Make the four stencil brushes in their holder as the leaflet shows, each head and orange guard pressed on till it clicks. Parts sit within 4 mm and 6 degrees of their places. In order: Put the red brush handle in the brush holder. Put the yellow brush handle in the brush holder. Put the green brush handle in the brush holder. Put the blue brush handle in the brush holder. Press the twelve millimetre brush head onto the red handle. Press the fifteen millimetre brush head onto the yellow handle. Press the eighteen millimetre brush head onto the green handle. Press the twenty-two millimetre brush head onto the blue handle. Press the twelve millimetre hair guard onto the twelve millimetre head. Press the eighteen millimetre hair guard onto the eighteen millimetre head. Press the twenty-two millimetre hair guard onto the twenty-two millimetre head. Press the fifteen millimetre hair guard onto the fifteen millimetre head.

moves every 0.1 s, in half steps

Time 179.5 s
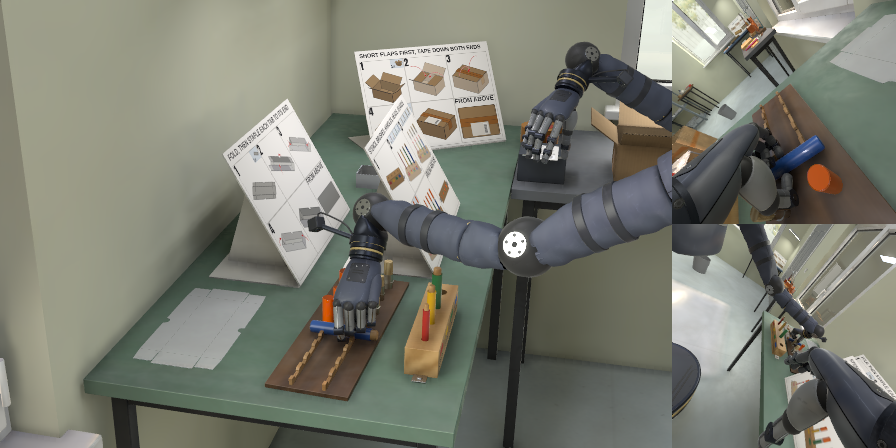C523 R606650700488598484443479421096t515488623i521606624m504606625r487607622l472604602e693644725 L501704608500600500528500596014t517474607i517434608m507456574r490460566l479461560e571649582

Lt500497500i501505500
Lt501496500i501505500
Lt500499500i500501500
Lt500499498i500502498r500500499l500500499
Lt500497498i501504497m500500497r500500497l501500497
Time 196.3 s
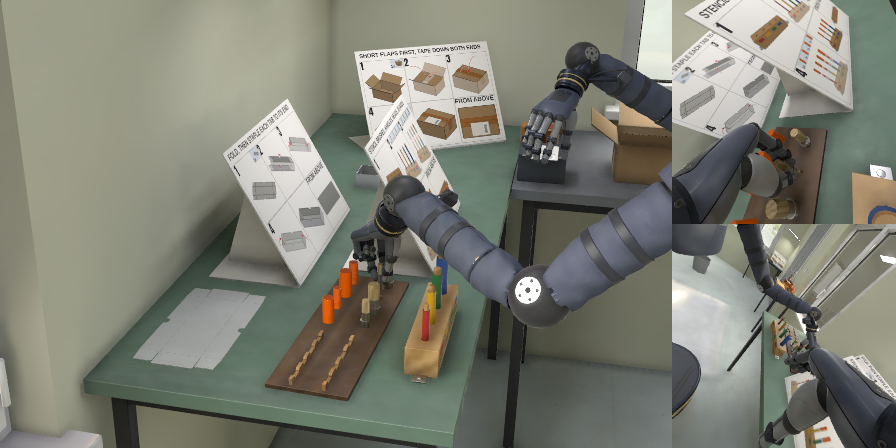C523 R606650700488598484443479421096t515488623i521606624m504606625r487607622l472604602e693644725 L518689643500600500543500410004t515465624i524447626m506444626r490459560l478460555e572659558

L518432439t500498500r500500502
L523438417r500500502l501500502
L527448403t500496499i499501500m500503499
L529456399t500497499l501500500
L531460398m500502499
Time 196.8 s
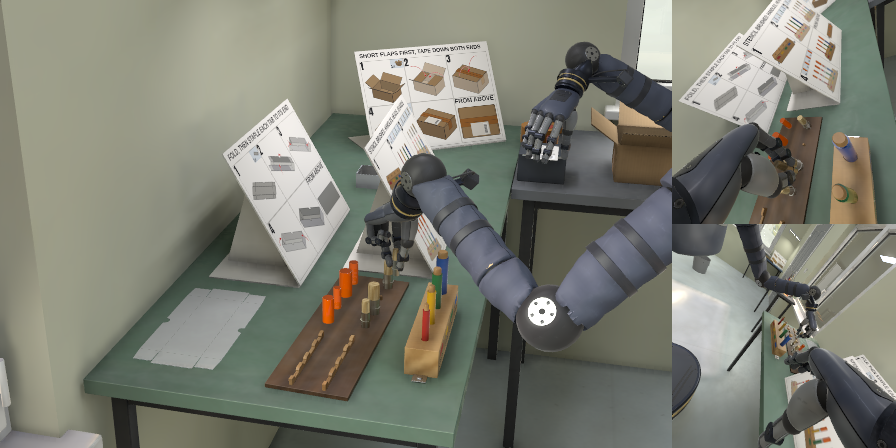C523 R606650700488598484443479421096t515488623i521606624m504606625r487607622l472604602e693644725 L524673621499600500543501410004t515465625i524447626m506444626r490459563l479460557e573659540

L529462396
L529464396t500498500
L528468398r500501501l500501501
L528478401m500501499
L522496423t500498499
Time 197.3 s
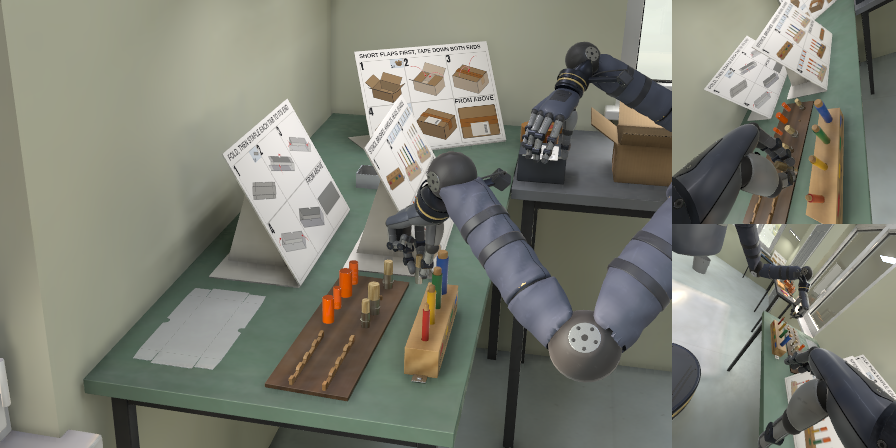C523 R606650700488598483443479421096t515488623i521606624m504606625r487607622l472604602e693644725 L532664594499600500543500410005t515465625i524447626m506444626r490460563l479461557e580656516

L513518456r500500501l500500501
L505524481499498498500i500501500
L501514494
L499504498500500500500t500497499
Lr500500499l501500499
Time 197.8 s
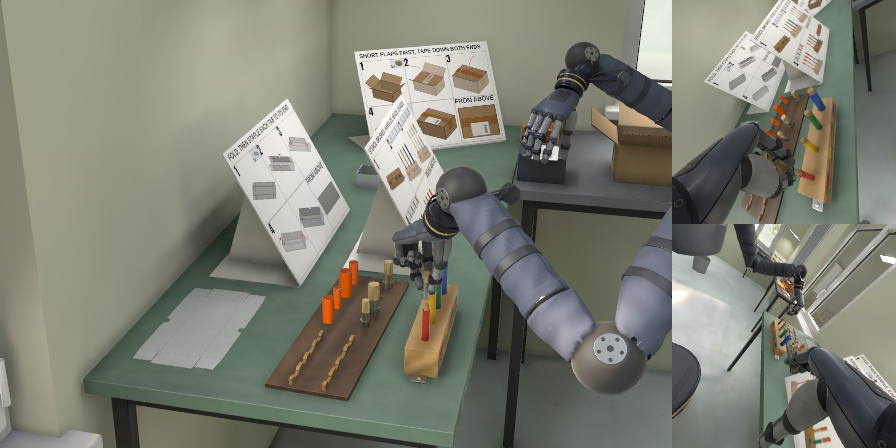C523 R606650700488598484443479421096t515488623i521606624m504606625r487607622l472604602e693644725 L533668588500600500543500410005t515465624i524447626m506444625r490460564l478461558e585656510

hold
L502502499504500499500m500502499
L502506499510500497500t499497499i499502499m500503499r500500499
L500510497510500497500l500499499
L500510497t500496499r500499498
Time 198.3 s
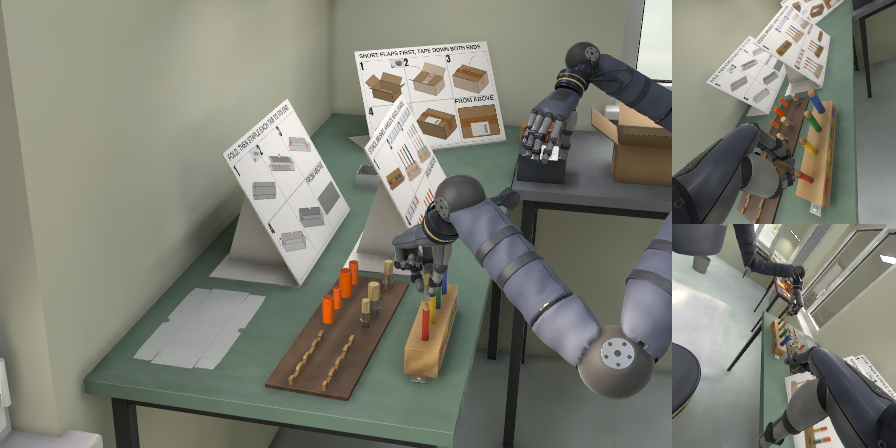C523 R606650700488598484443479421096t515488623i521606624m504606625r487607622l472604602e693644725 L534669588501600506543504410004t515465624i524447626m506444625r490460563l479461557e587657509

L500512500t500495499l500499498
L500514500
L501514502r500500499
L500514500t500496499
L500518500
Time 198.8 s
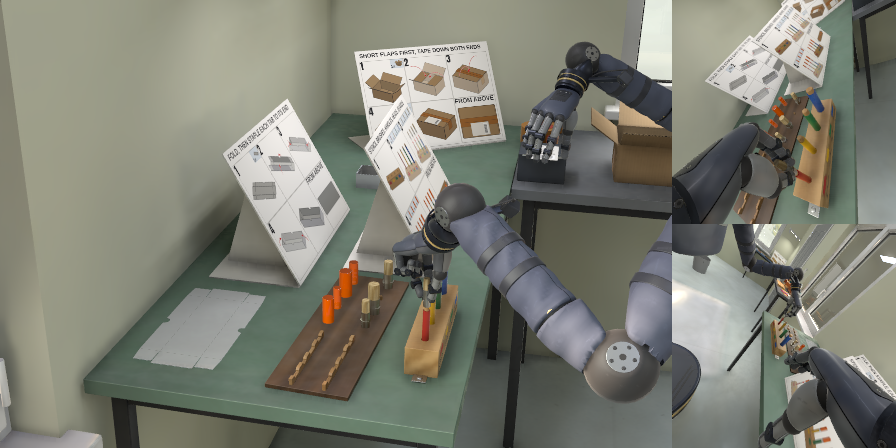C523 R606650700488598484443479421096t515488623i521606624m504606625r487607622l472604602e693644725 L534671588501600506543505410004t515465624i524447626m506444625r490459561l479460555e589658509

L500522500t500497499
L502524499
L502526499t500496499i500502499
L502528499t500492498i499503499r500500499
Lt500489497i499504499m500503500r500499498l500499498
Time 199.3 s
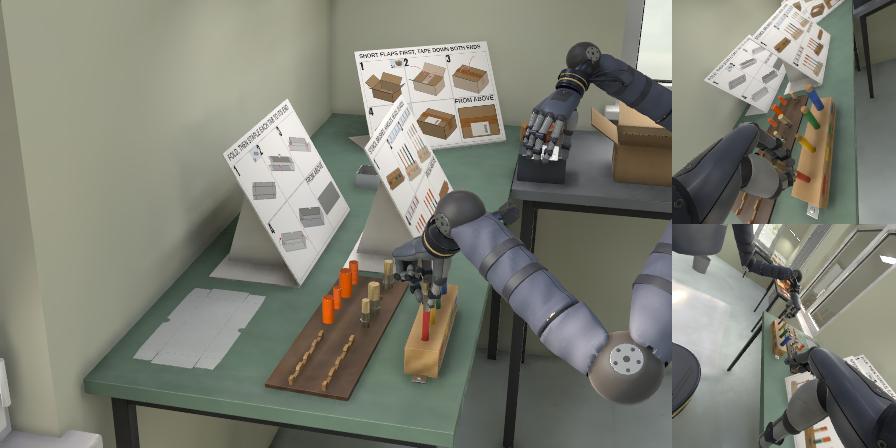C523 R607650700487598484443479421096t515488623i521606624m504606625r487607622l472604602e693644725 L533674588500600507543506410004t515466624i524448625m506446624r490459561l479460555e590659509

L502514499t501488496i499505498m500504499r500500497
L502504499t501488496r500499497l500499498
L500494497t501489497l500499498
L502488499r500499498
L502484499
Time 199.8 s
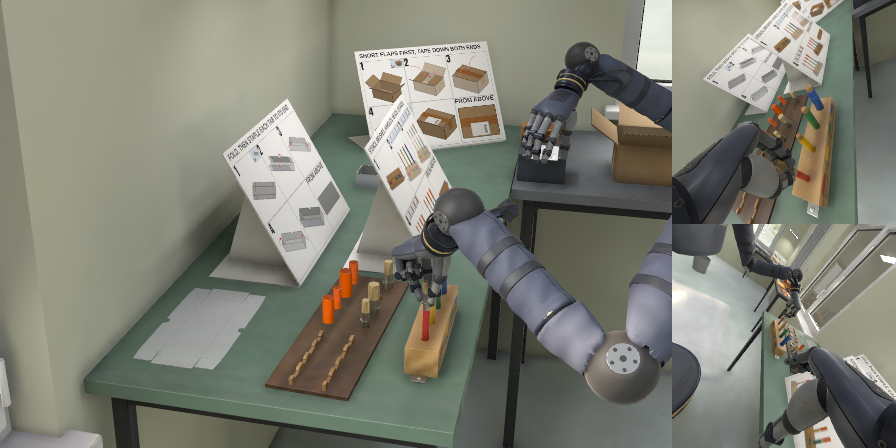C523 R606650700488598484443480421096t515488623i521606624m504606625r487607622l472604602e693644725 L534672588501600506543505410003t515465624i524448625m506445624r490458557l478458552e589659509

Lt501491497i499504499r499499499l500500499
Lt500494498i499502499m500503499
Lt500495499m500502500r500500501l501501501
Lt500496499i499502499r500501502l501501502
L500504500t500495499r500501503l501501503
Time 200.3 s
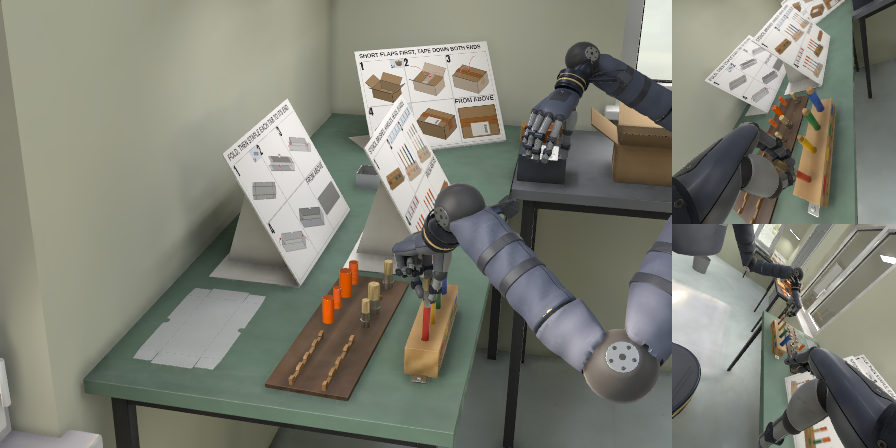C523 R606650700488598484443479421096t515488623i521606624m504606625r487607622l472604602e693644725 L534671588501600506543505410004t515465625i524447625m506445624r490458557l478459552e588658508

L501512502
L501514502r500500502
L500508500t500495499i499502500
Lt500498499i500501500m500501500
Lt500500499i500500499m500500501r500500499
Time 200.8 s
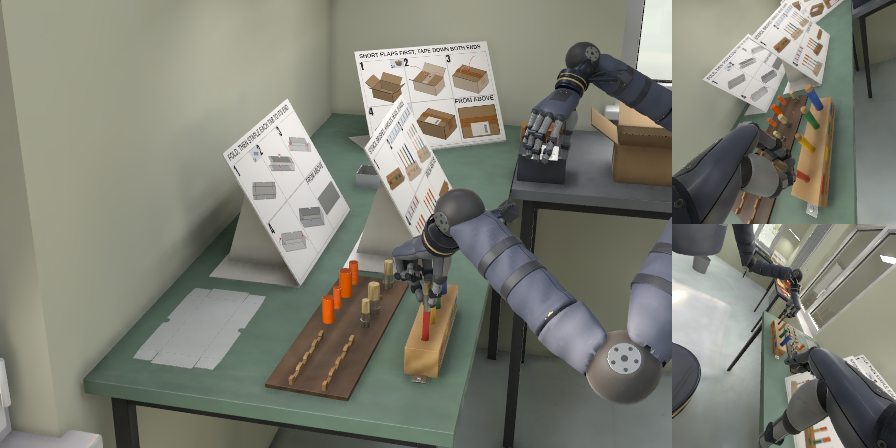C523 R606650700488598484443479421096t515488623i521606624m504606625r487607622l472604602e693644725 L534673588501600506543505410005t515466625i524447626m506445625r490458560l479459554e589659508

Lt500501500i500498500m500498500
Lt500502500i500497500m500496500
Lt500504500i500496500m500495500
Lt500504500i500492500m500494501r500501502l500501501
L500500500t500501500i500493500r500502503l500500502
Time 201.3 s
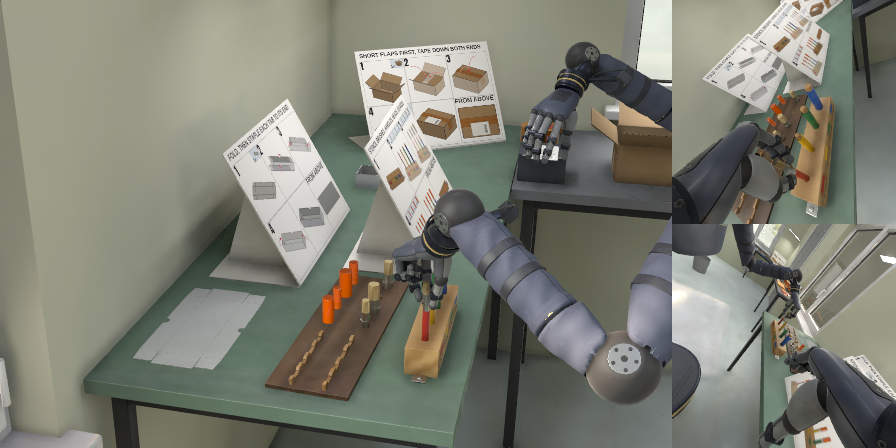C523 R606650700488598484443479421096t515488623i521606624m504606625r487607622l472604602e693644725 L534673588501600506543505410015t515470625i524441625m506440625r490459560l478460555e589659508

Lr500501505l500500503
L500486500t500504500i500493500m500493500r500500504
L500464500r500500502
L492440509r500500502l500500501
L477424529
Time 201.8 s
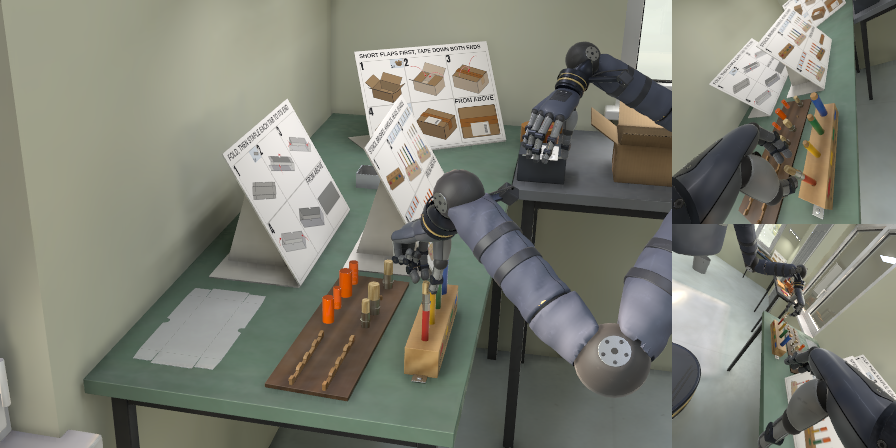C523 R606650700488598484443479421096t515488623i521606624m504606625r487607622l472604602e693644725 L533664589501600506543505410027t515474625i524432625m506432625r490460565l478460558e586657510

L459448551497500500500
L441502573496500501500l500501501
L431544587496500501500
L431560589496500501500
L438568579495500504500t500501500i500499500m500499500l501501501
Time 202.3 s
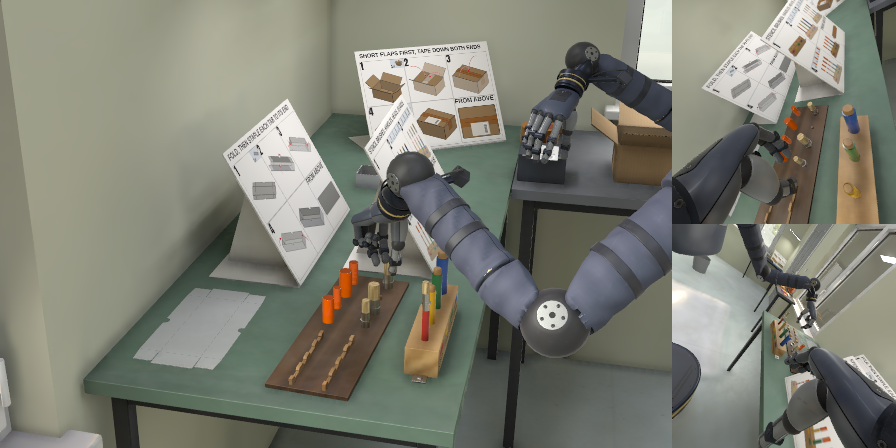C523 R606650700488598484443480421096t515488623i521606624m504606625r487607622l472604602e693644725 L516669610502600502543501410027t515474625i524432625m506432625r490460566l478461559e572654530

L448580566495500504500
L465580546i500499500
L482568522
L495546504
L502522499
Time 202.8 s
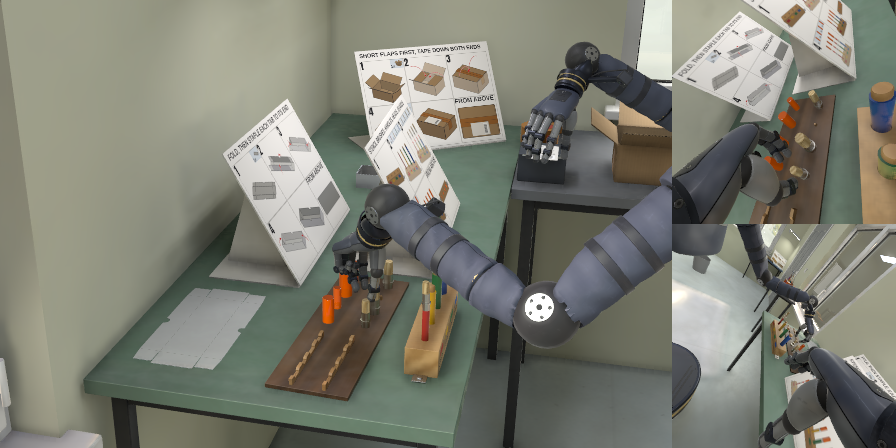C523 R606650700488598484443480421096t515488623i521606624m504606625r487607622l472604602e693644725 L509686618501600500543500410029t515475625i524431625m506431625r490460566l479461560e571657541

hold
hold
L500516500
L500532500
L500540500
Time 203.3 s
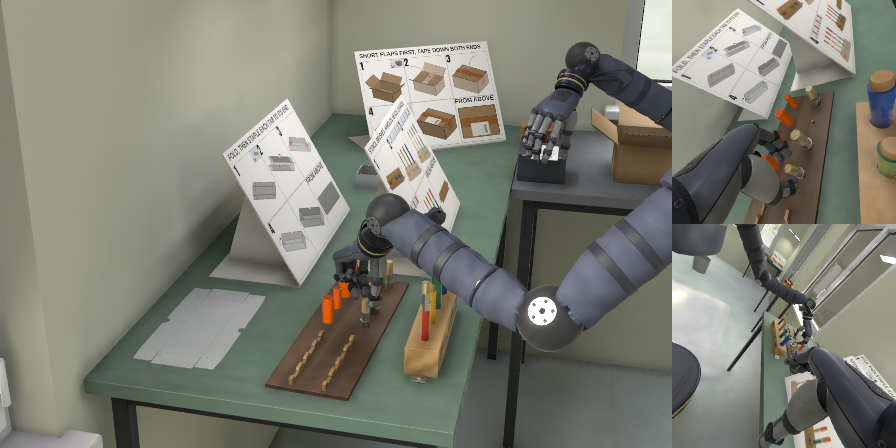C523 R606650700488598484443479421096t515488623i521606624m504606625r487607622l472604602e693644725 L510690618500600500543500410029t515475625i524431625m506431625r490460566l479461560e572658541

L500540500500500503500
L500534500
L500526500
hold
hold
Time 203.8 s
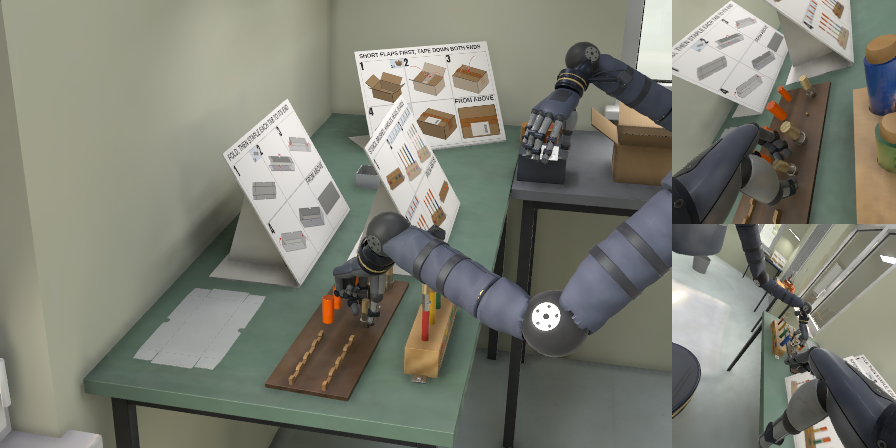C523 R606650700488598484443479421096t515488623i521606624m504606625r487607622l472604602e693644725 L509697618499600500543500410029t515475625i524431625m506431625r490460566l479461560e574660541

hold
L500500500t500491500i500508500m500508500
Lt501495499i500502500m500502500
Lt502481495i499508498m500508497r500500498l500499498
Lt500495500i500505500m500505500r499500500l500499500
Lt499500501i500504501m500503501r500500501
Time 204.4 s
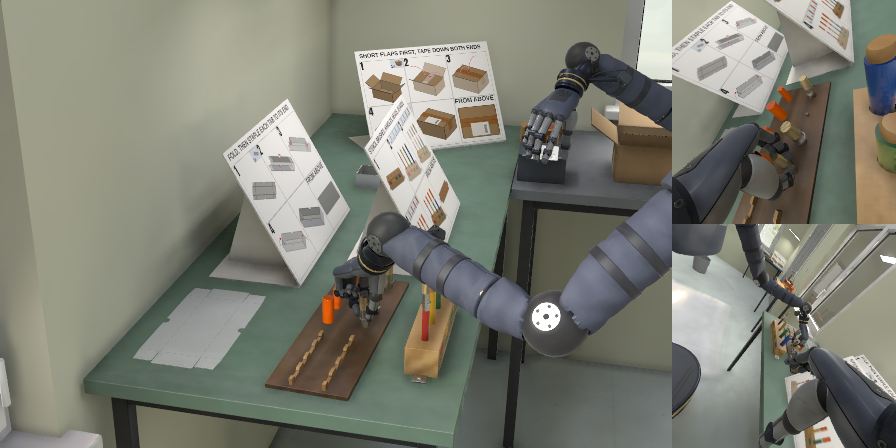C523 R606650700488598484443479421096t515488623i521606624m504606625r487607622l472604602e693644725 L509697618499600500543500410010t516463623i524438625m506438624r490460565l479461559e574661541

Lt499500500i500501500m501500500r500500501l500500501
Lt502480491i498507496m500507495r500500498l500500498
Lt505464482i497518492m499518491r500500497
Lt505465481i497520492m499519491r500500497l501500497
Lt505466482i497520492m499519491r500500497l501499498
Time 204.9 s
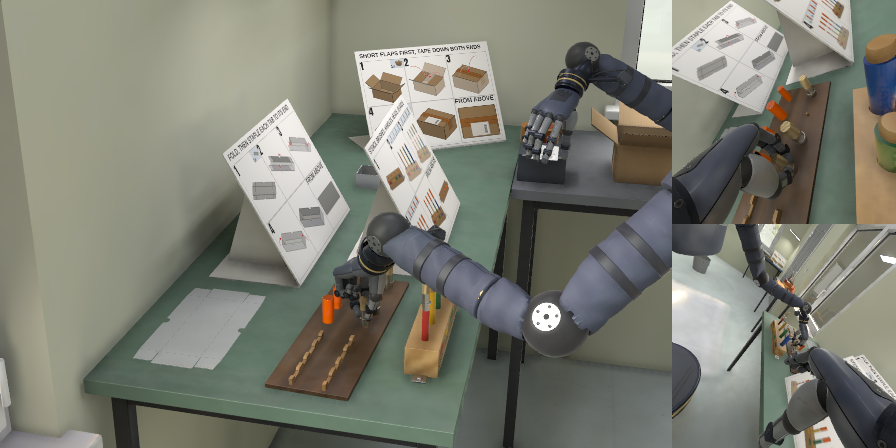C523 R606650700488598484443479421096t515488623i521606624m504606625r487607622l472604602e693644725 L509697618499600500543500410005t516461622i524441624m507440624r490460564l478460557e574661541

Lr500500497l501499498
Lt505468483i495515494m495517492r500500497l500500498
Lt506472487i496510496m495515493r500500497l500500498
L500492500t506478491i497507497m496512495l500500498
L500478500t506481492i498507497m497511495r500499497l500499498
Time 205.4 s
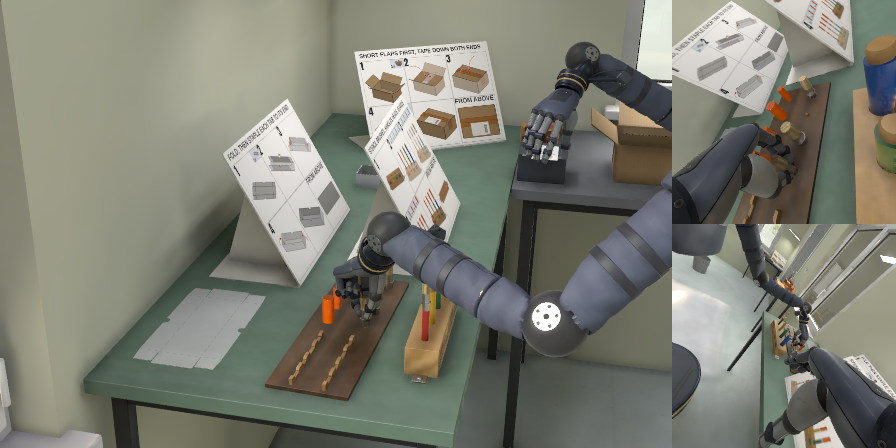C523 R606650700488598484443479421096t515488623i521606624m504606625r487607622l472604602e693644725 L510696618499600500543500410006t514462623i524442625m507440624r490460559l478460554e574660541

L502460499t505483494m498510496l500499498
L506444495t504484494i498508497r500499498l500499498
L520432486i498510497r500499498
L542424476t503482493
L562428465500500497500
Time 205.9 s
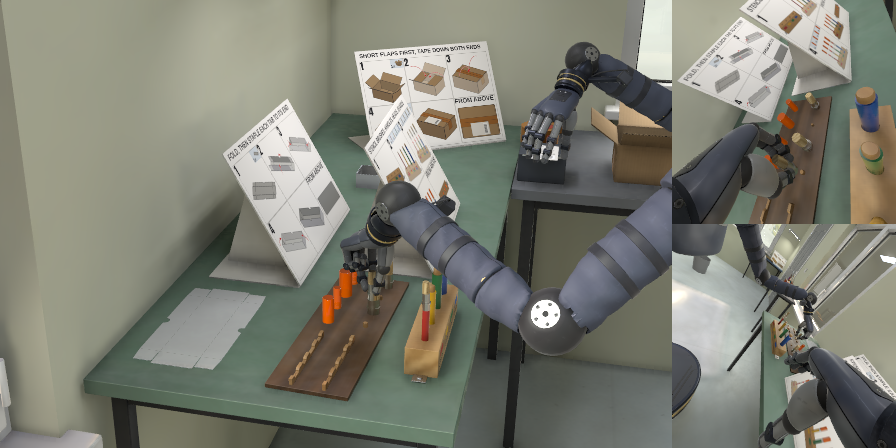C523 R606650700488598484443479421096t515488623i521606624m504606625r487607622l472604602e693644725 L513683616499600500543501410006t516462623i524441625m506442624r490459556l478458551e573658536

L574438458t502482493m500507497r499498499
L579448454e523506448
L577452456t501484494
L564466464
L547482475
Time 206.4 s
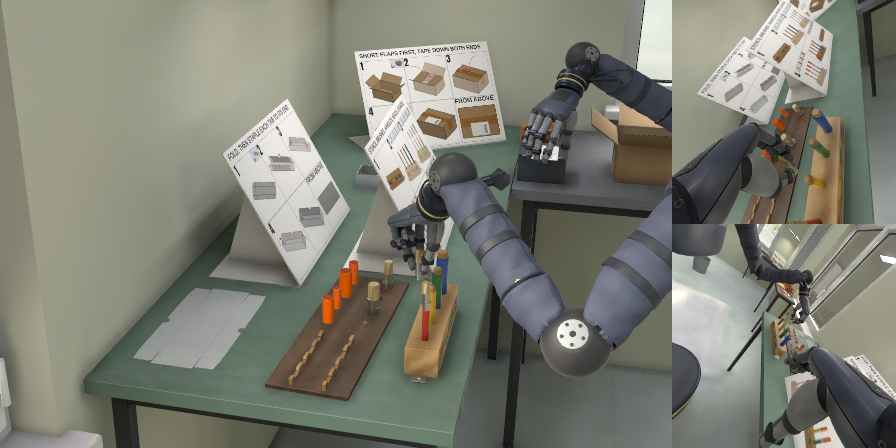C523 R606650700488598484443479421096t515488623i521606624m504606625r487607622l472604602e693644725 L533667604499600501543501410006t516462623i524441625m506442624r489457556l478458551e578658523

L527496486t501485494i498508497m500507497
L511500494m500506497
hold
hold
L500502497507500502500t502483494i498509497m500508497
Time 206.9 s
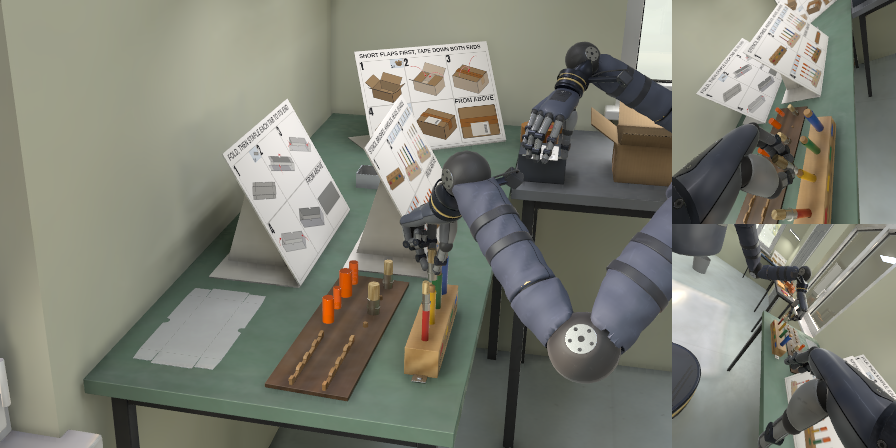C523 R606650700488598484443479421096t515488623i521606624m504606625r487607622l472604602e693644725 L537666602500600500543500410006t515462623i524441625m506441624r489457556l478458551e579658521

L501504494515500506500t502483493i498509496
L501504492516500507500
L501502492515500509500
L499502496509500505500t501483493m500508496
L500502500t501481493i498510497m500509496
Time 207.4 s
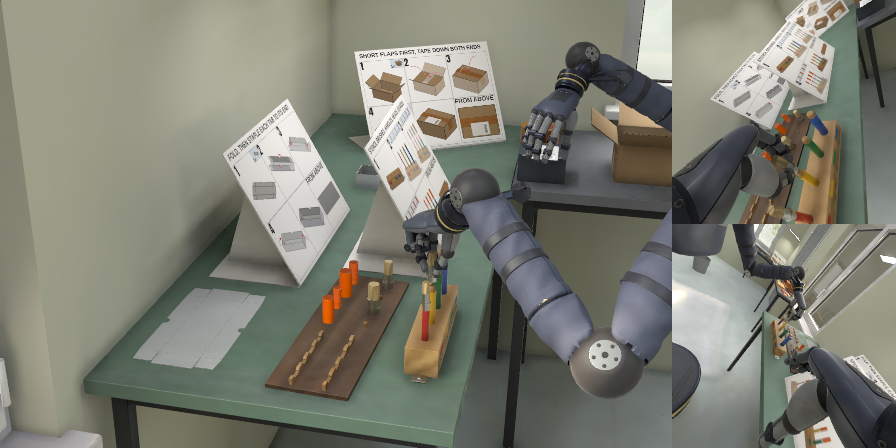C523 R606650700488598484443479421096t515488623i521606624m504606625r487607622l472604602e693644725 L537667601494599512543514411006t516462623i523441625m506441625r489457556l478458551e586661515

Lt501480492i498511496
hold
Lt501482492i498510496
L503502500498500501500t501482493m500508496
L503506500497500503500
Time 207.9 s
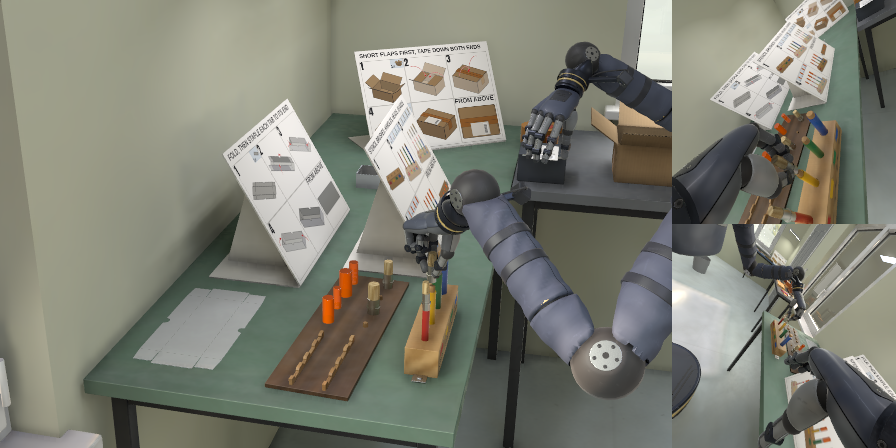C523 R606650700488598484443479421096t515488623i521606624m504606625r487607622l472604602e693644725 L537667601494599512543514411006t515462623i523441625m506441625r489457556l478458551e586661515

L501508502t501483493i499509497
L501508502
L500510500
L500514500
L500514500
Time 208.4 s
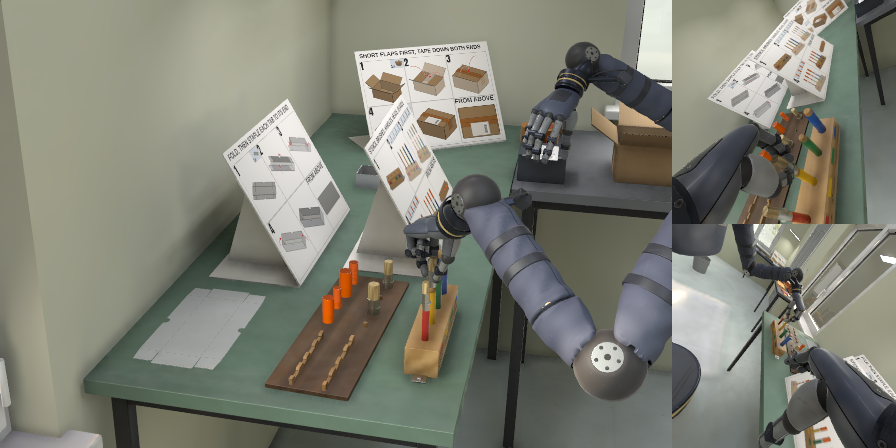C523 R606650700488598484443479421096t515488623i521606624m504606625r487607622l472604602e693644725 L537670602493599511542513410006t515462623i524441625m506441625r489457556l478458551e587662515

L502516499
L500520500
L500524500
L500526500t502482493i497510497m499510496
L500528497t503481492i497511496m499511495
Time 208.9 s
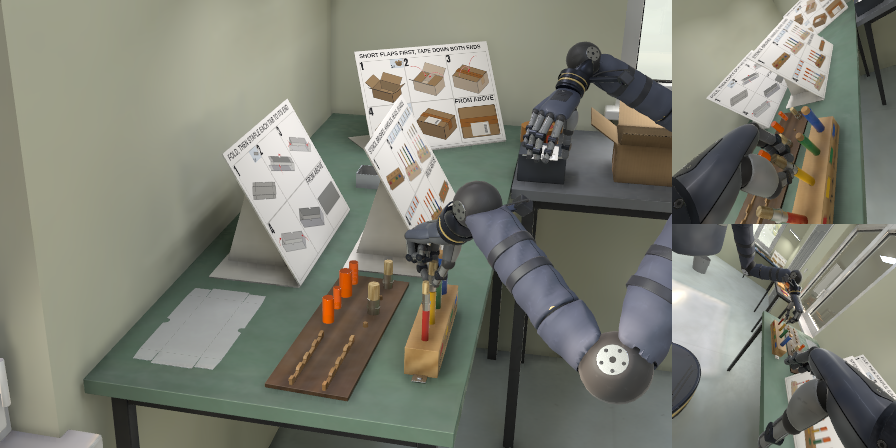C523 R607650700487598484443479421096t515488623i521606624m504606625r487607622l472604602e693644725 L538672602492599512542514411006t515461623i524441625m506440624r489457556l478458551e589663515

L499522498t503480492
Lt504479491
L499510498t504478490i498512495
L499500498t504477489m500512495
L499492498
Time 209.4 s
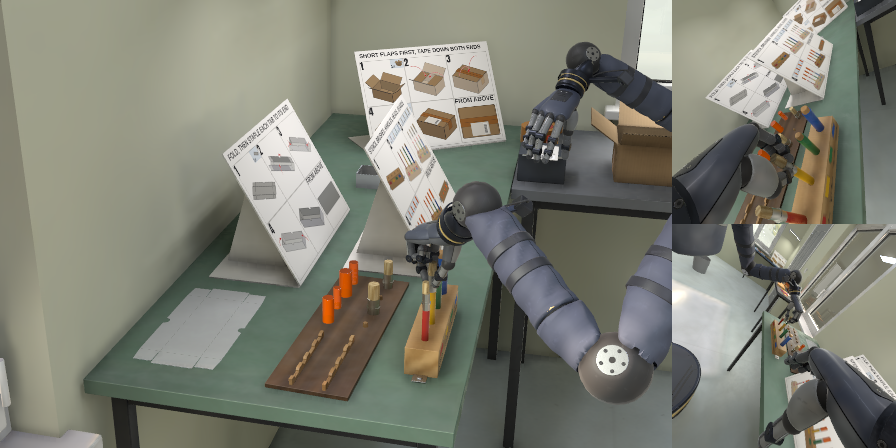C523 R606650700488598484443479421096t515488623i521606624m504606625r487607622l472604602e693644725 L538672602493599511542513410005t514461623i524441625m505440624r489457556l478458551e588663515

L499486498t504477490
hold
Lt503479491
hold
L500500500t503481491i497510496m500511495
